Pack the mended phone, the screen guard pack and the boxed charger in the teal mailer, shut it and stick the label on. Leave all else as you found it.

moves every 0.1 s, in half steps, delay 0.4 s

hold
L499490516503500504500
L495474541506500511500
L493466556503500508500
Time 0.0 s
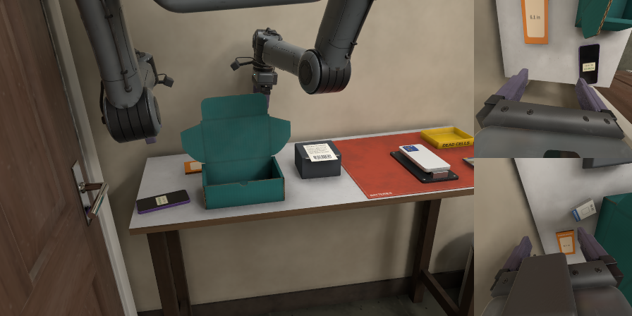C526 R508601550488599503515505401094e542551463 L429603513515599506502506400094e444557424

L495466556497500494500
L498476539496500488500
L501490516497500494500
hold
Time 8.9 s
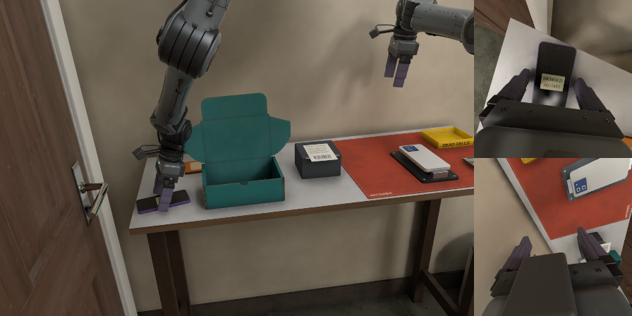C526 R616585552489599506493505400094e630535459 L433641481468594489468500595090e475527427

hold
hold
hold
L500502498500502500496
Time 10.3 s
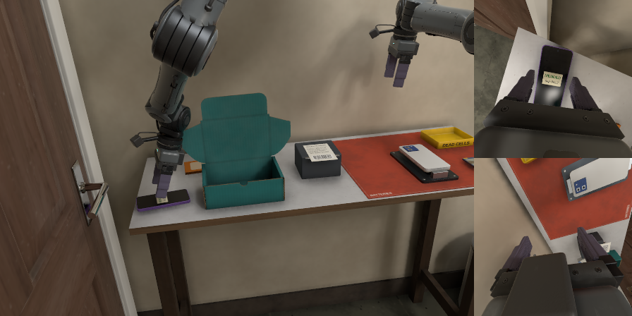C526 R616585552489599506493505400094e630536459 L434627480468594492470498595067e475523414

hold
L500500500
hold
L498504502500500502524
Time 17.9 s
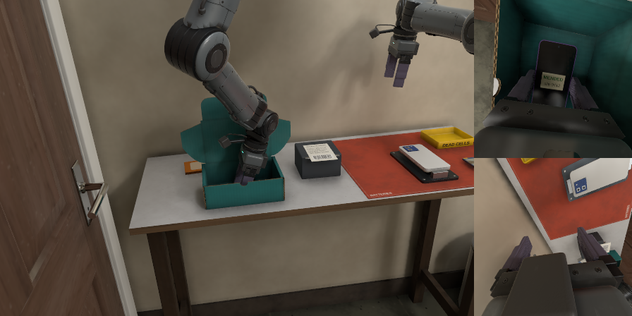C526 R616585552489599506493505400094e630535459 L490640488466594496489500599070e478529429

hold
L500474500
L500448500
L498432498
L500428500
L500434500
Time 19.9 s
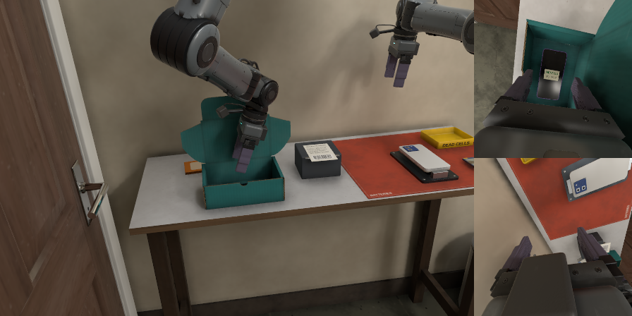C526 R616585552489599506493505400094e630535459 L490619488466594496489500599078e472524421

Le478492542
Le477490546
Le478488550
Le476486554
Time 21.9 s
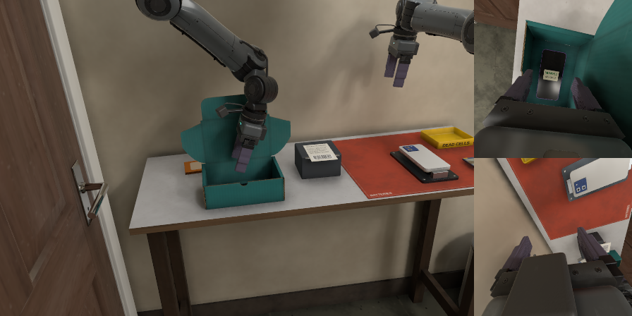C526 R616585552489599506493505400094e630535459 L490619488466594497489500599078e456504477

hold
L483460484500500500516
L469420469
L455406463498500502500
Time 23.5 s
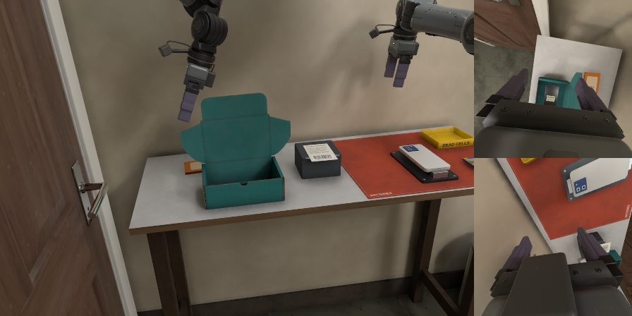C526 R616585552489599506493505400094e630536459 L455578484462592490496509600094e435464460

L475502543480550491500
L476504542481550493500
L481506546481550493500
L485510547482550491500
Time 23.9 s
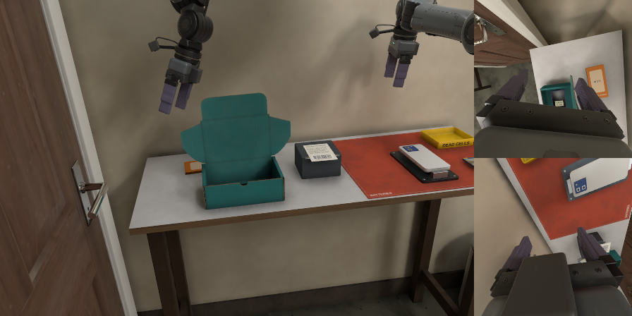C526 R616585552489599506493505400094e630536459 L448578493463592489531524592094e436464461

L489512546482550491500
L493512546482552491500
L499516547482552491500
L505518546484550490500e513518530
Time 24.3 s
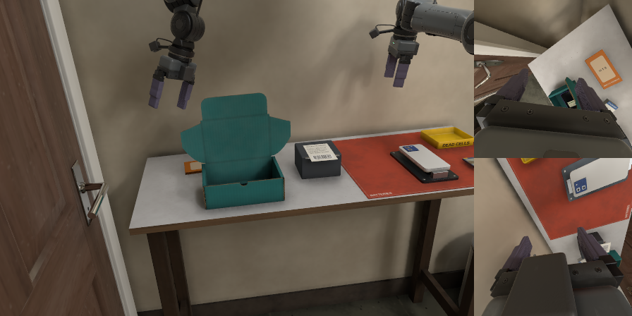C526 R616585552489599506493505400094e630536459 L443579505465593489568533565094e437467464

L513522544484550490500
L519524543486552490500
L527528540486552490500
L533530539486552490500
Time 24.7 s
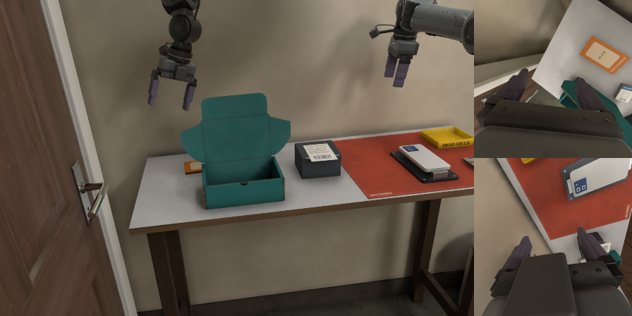C526 R616585552489599506493505400094e630536459 L443583515468594490589533530094e439471470

L539534538486552490500
L542538534488552490500
L546542531489552492500
L547544529490552491500
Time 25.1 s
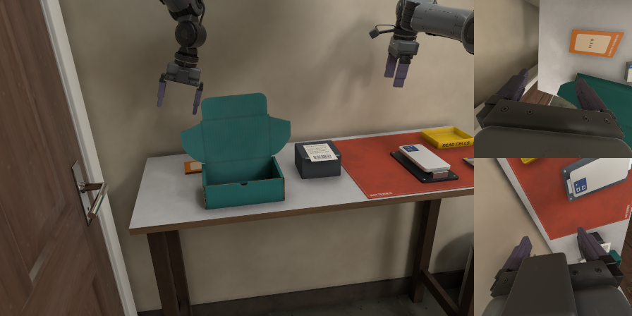C526 R616585552489599506493505400094e630535459 L448589523471595491596528494094e443477477

L547546527490552491500
L542550524490552491500
L544554521490554491500
L539556516490554491500
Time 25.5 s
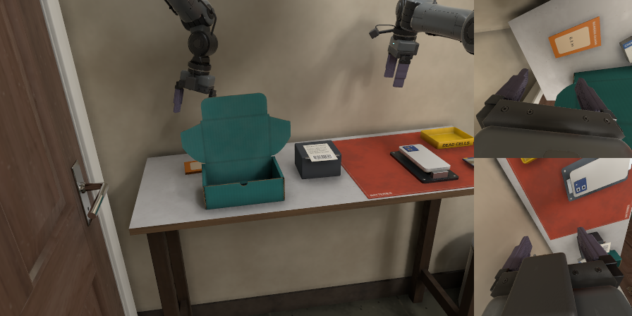C526 R616585552489599506493505400094e630535459 L458598530475597493587519454094e449484484

L533558513490552491500
L524560510493552493500
L518562509493552493500
L509558505493548495500
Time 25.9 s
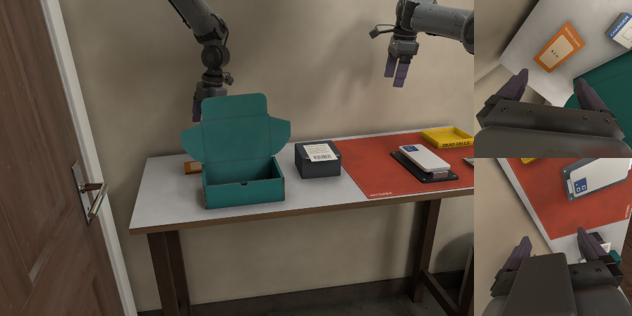C526 R616585552489599506493505400094e630535459 L468611535479598495558508419094e456491490

L502548502495540495500
L498528500497522496500
L498510500
L500500500500500500500
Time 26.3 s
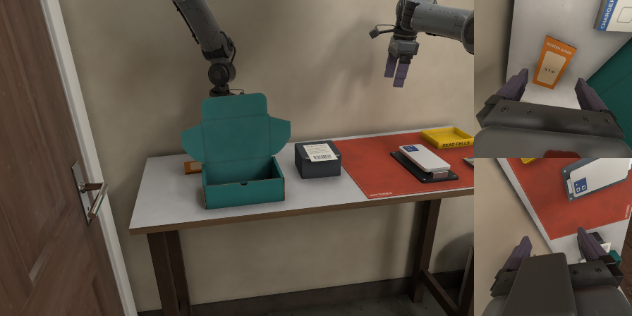C526 R616585552489599506493505400094e630535459 L471623537482598496528502404094e464498495

hold
L498504500
L494526501500502500500
L492546499500504500500
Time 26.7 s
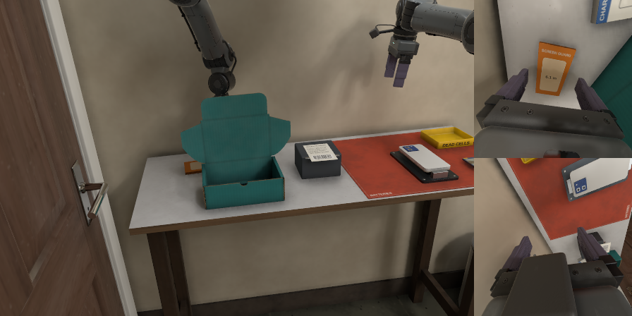C526 R616585552489599506493505400094e630535459 L471627537483599497518500402094e467500495

L491548497
L491542497
L494538499
L496534499
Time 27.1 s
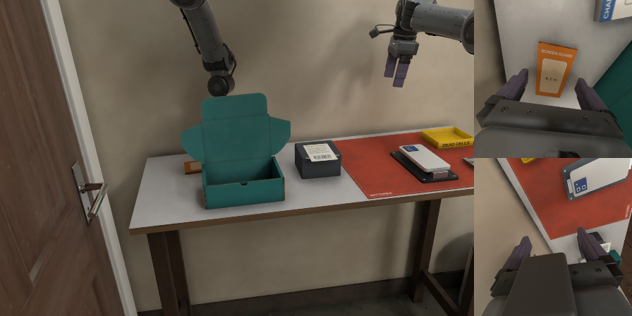C526 R616585552489599506493505400094e630535459 L470634537483599497517500401094e470504496

L496520501
L498506500
hold
L500500500500500500483
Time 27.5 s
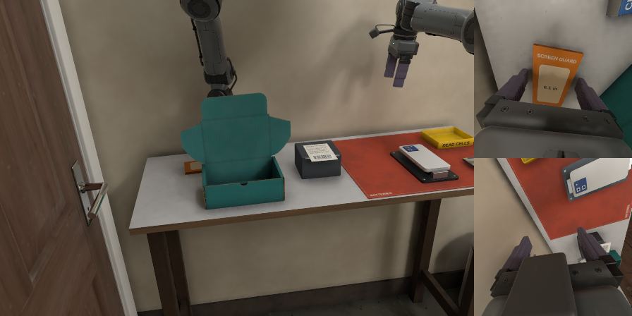C526 R616585552489599506493505400094e630535459 L469641536483599497517500401094e479511496

L500500500
hold
hold
hold
hold
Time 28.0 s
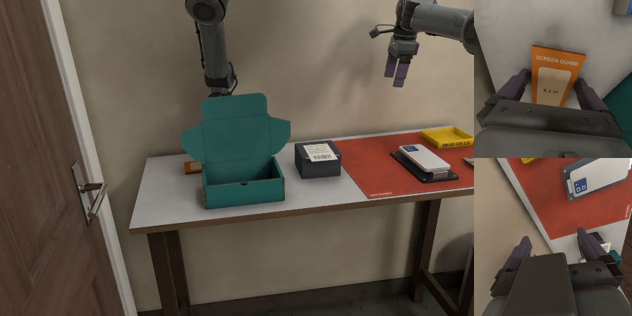C526 R616585552489599506493505400094e630535459 L468642536483599497517500401094e480511496

hold
L500500500500500500497
hold
hold
L498472498500496502500
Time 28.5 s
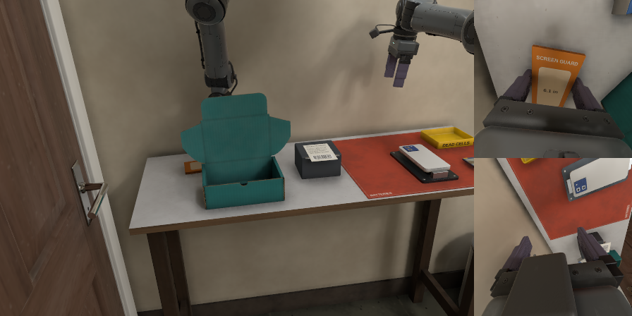C526 R616585552489599506493505400094e630535459 L468642536483599497517500401078e480511496

L496442499500488502500
L486428498504474501500
L481432497507462503500
L478440491505462503500
L479452495503468504500
L485472496500482502500
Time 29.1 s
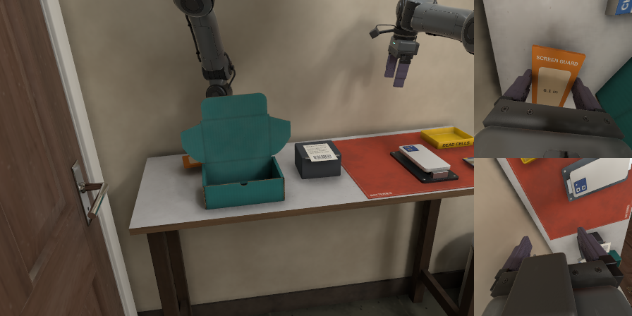C526 R616585552489599506493505400094e630535459 L467632536482598497527502404078e469503495

hold
L502500498500500500500
hold
hold
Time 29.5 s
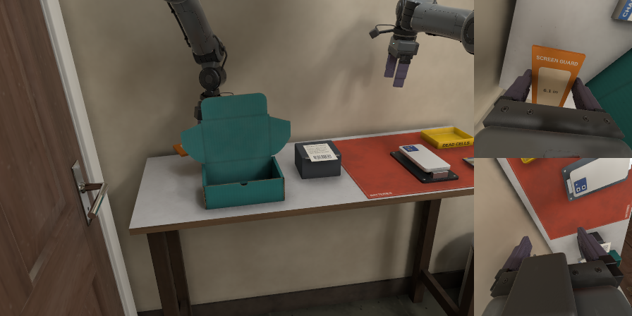C526 R616585552489599506493505400094e630535459 L463621535481598496548505412078e461497491

hold
hold
L482470487502484502500
L459438472504470501500
L440426465507462503500
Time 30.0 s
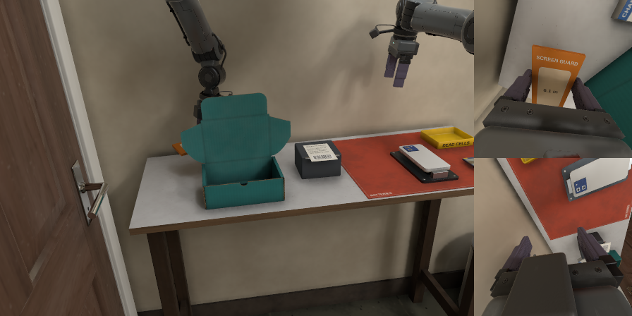C526 R616585552489599506493505400094e630535459 L463621535481598496548505412078e460497491

L435430464507458505500
L431436461505454507500
L425442460506452509500
L424452456508452511500
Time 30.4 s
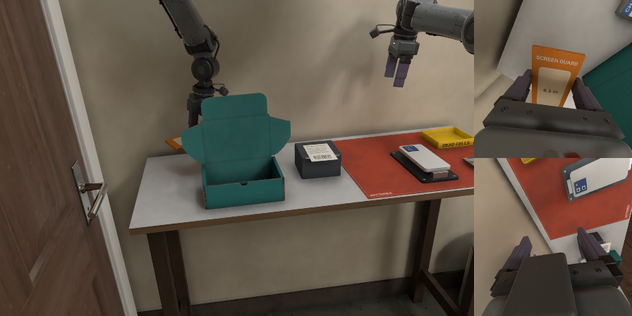C526 R616585552489599506493505400094e630535459 L455610530480598495564509423078e451489485

L429464451508450511500
L438474445508450511500
L448484442510450511500
L462494431510450511500
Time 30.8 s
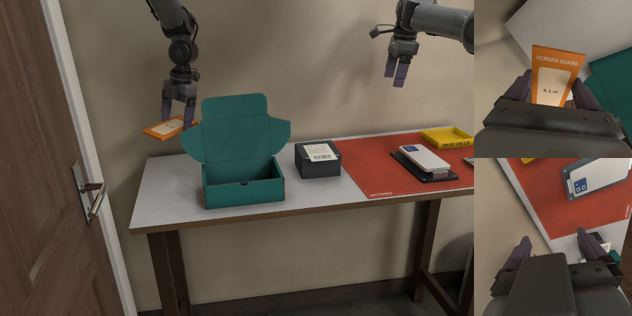C526 R616585552489599506493505400094e630535459 L439597520476597493586518452078e442478474

L480502424511450508500
L499510421513450506500
L515516417513450506500
L531520418512450502500
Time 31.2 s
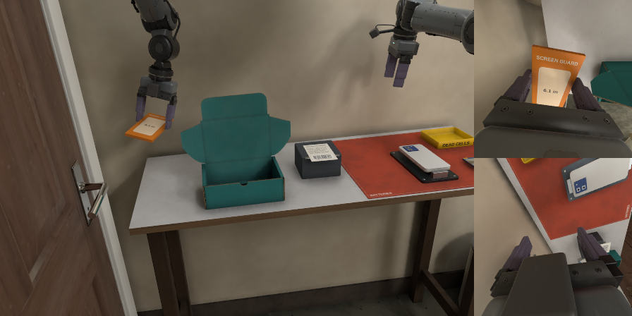C526 R616585552489599506493505400094e630535459 L428594507472595489596527489078e438471466

L542522424514450500500
L556524432516450497500
L565526441515450493500
L574524456515450490500
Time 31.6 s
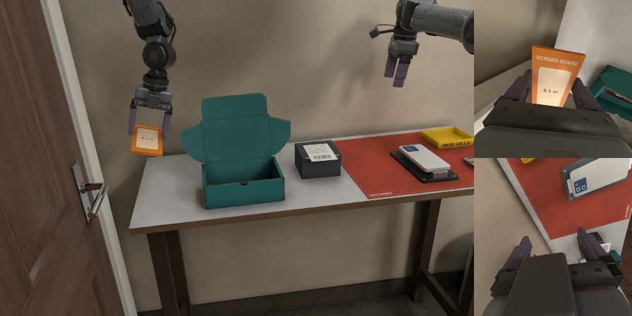C526 R616585552489599506493505400094e630535459 L432597487473596488590529533078e436467460

L581522473515450490500
L586520490512452488500
L590518504512452484500
L588516518509452482500
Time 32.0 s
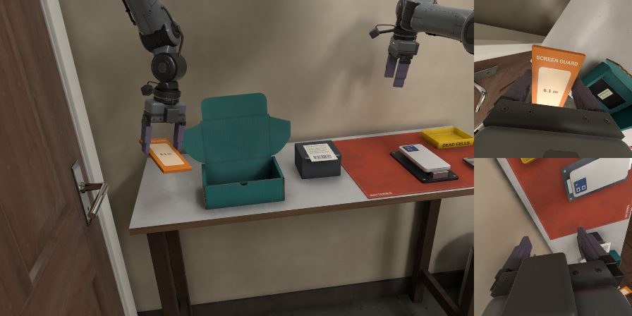C526 R616585552489599506493505400094e630535459 L447603475482598491571519568078e435466458

L588518528507450483500
L583520535507450483500
L577522536505452481500e512530522
L562526532503452481500
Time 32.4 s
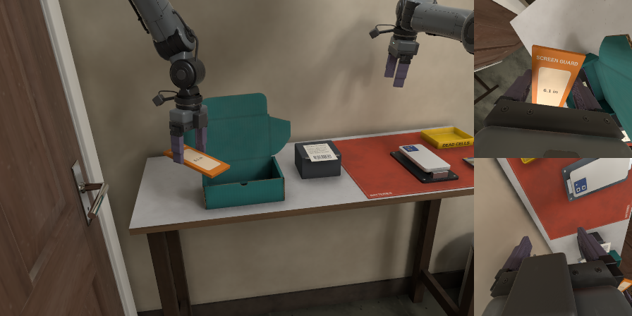C526 R616585552489599506493505400094e630535459 L466607477497600495542506590078e436471459

L552532534501454484500
L536538521500462486500
L523538515498472490500
L507524505499486494500
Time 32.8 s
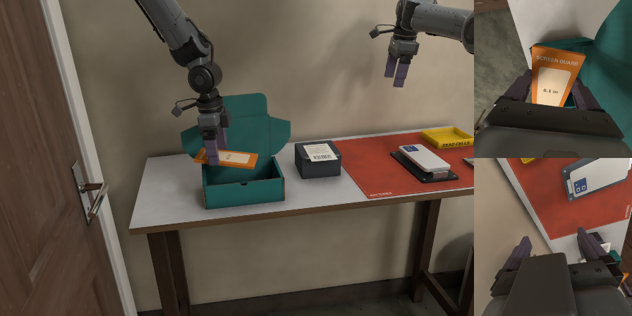C526 R616585552489599506493505400094e630535459 L481611484510600499511499599078e439478464

hold
L498500500
hold
L502504500
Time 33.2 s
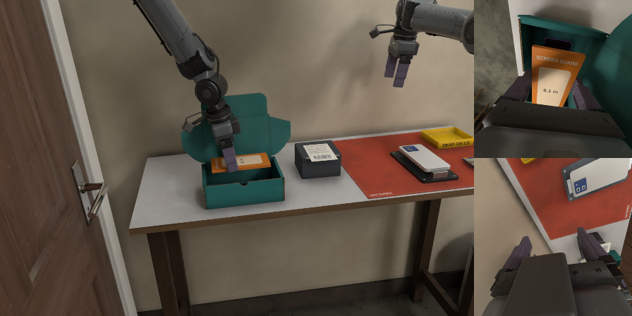C526 R616585552489599506493505400094e630535459 L486619488518598502489500599078e441485465

L500522500
L500544500
L502556500
L500558500
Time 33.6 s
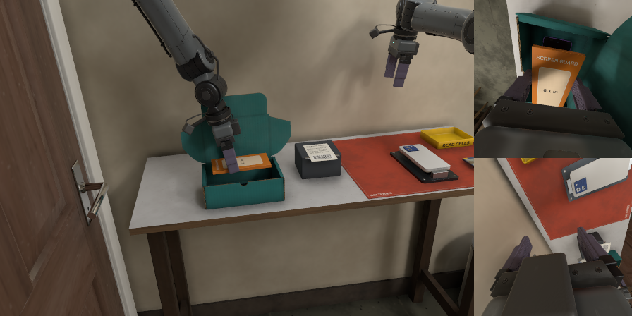C526 R616585552489599506493505400094e630535459 L486619488518598502489500599078e441485466

L500554500
L500548500
L500534500
L498520500500500502510
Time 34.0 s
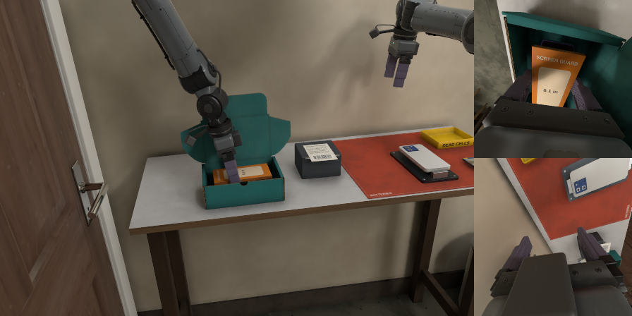C526 R616585552489599506493505400094e630535459 L486631488518598502489500599078e446494467

L498508500
L500502500
hold
hold
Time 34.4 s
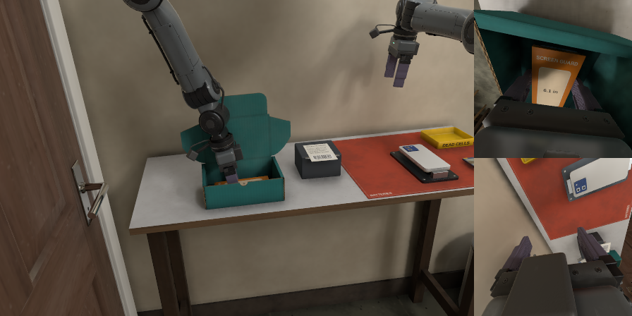C526 R616585552489599506493505400094e630535459 L486639488517598502489500599078e450500468

hold
hold
hold
L500460500
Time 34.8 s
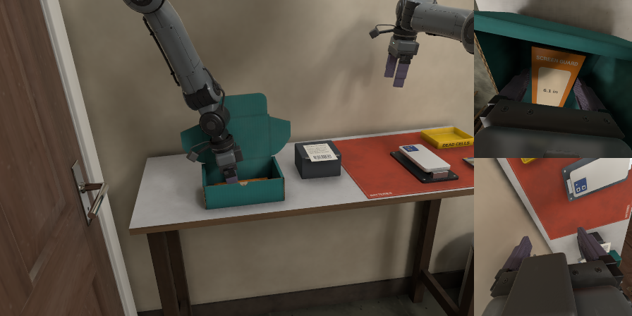C526 R616585552489599506493505400094e630535459 L486639488517599502489500599088e450501468

L500420500500500500480
L498400500500504500500
L510398496500508500500
L532404487501516504500
L555414479501524508500
L571422476503526508500
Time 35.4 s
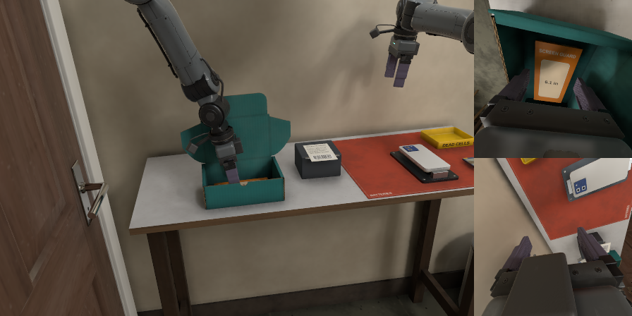C526 R616585552489599506493505400094e630535459 L486627488517599502490500599088e443490466

L577428477503524508500
L580430483502524510500
L582430493501524508500e520522537
L571426515501524508500
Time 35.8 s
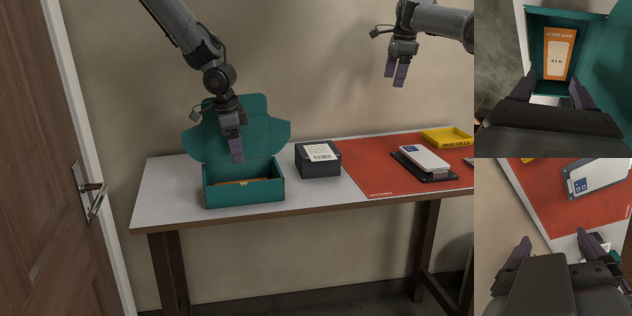C526 R616585552489599506493505400094e630535459 L495607485513599501503499600068e439480464

L556422533499524508500
L536424557499524508500
L514432575497522507500
L496442588495520505500
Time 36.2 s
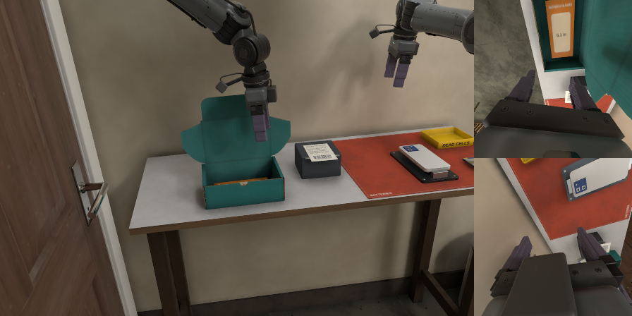C526 R616585552489599506493505400094e630535459 L512591482507600501521498598068e443483471

L485450594494520503500e511464545
L477462595494522499500e506448539
L469478598493522497500e505452532
L463500595491522495500e508468527
